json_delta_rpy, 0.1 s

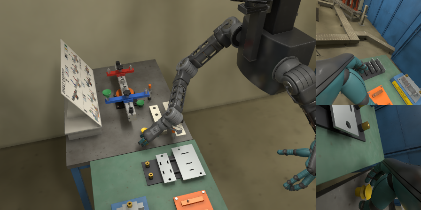R 609 -76 32, 22 -52 -82, 92 39 0, 44, tips 15 18 124, 24 76 126, 6 77 125, -10 40 66. L 327 542 403, 63 -45 -62, -40 -89 24, 96, tips 15 12 123, 21 -106 124, 4 -106 125, -13 -107 122. Base. Camera 908 959 1202, -26 -71 -65, -93 36 -3

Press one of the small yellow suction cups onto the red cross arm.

{"right": {"grip": 0.15, "thumb": {"thumb_x": 0.0, "thumb_y": 2.0, "thumb_z": 0.1}, "index": {"index_x": 0.1, "index_y": -2.8, "index_z": 0.0}, "middle": {"middle_x": 0.0, "middle_y": -2.8, "middle_z": 0.1}}}
